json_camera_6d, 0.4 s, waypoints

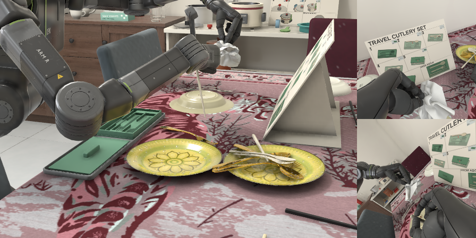R 44 -179 1333, -40 -4 92, 92 -5 40, 0, tips 17 36 106, 19 53 108, 7 45 63, -10 42 56, -22 42 51. L 146 -235 1453, -13 99 -9, -94 -10 32, 0, tips 15 -41 125, 24 -50 126, 3 -46 125, -10 -43 56, -22 -42 51. Base. Camera 1197, -1 -95 -32
{"right": {"position": [0.044, -0.179, 1.333], "rotation": [-0.026, -0.998, -0.054, 0.917, -0.046, 0.397], "gripper": 0.000, "thumb": [0.017, 0.036, 0.106], "index": [0.019, 0.053, 0.108], "middle": [0.007, 0.045, 0.063], "ring": [-0.010, 0.042, 0.056], "little": [-0.022, 0.042, 0.051]}, "left": {"position": [0.146, -0.235, 1.453], "rotation": [-0.304, -0.129, -0.944, -0.943, -0.097, 0.317], "gripper": 0.000, "thumb": [0.015, -0.041, 0.125], "index": [0.024, -0.050, 0.126], "middle": [0.003, -0.046, 0.125], "ring": [-0.010, -0.043, 0.056], "little": [-0.022, -0.042, 0.051]}, "base": [0.000, 0.000, 0.000]}

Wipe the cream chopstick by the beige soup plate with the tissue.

{"right": {"position": [0.020, -0.145, 1.290], "rotation": [-0.117, -0.965, 0.234, 0.943, -0.033, 0.332], "gripper": 0.000, "thumb": [0.018, 0.041, 0.103], "index": [0.020, 0.049, 0.106], "middle": [0.007, 0.045, 0.063], "ring": [-0.011, 0.043, 0.056], "little": [-0.021, 0.041, 0.051]}, "left": {"position": [0.146, -0.235, 1.453], "rotation": [-0.304, -0.129, -0.944, -0.944, -0.097, 0.317], "gripper": 0.000, "thumb": [0.017, -0.060, 0.117], "index": [0.021, -0.041, 0.122], "middle": [0.005, -0.039, 0.121], "ring": [-0.010, -0.042, 0.056], "little": [-0.021, -0.042, 0.050]}, "base": [0.000, 0.000, 0.000]}
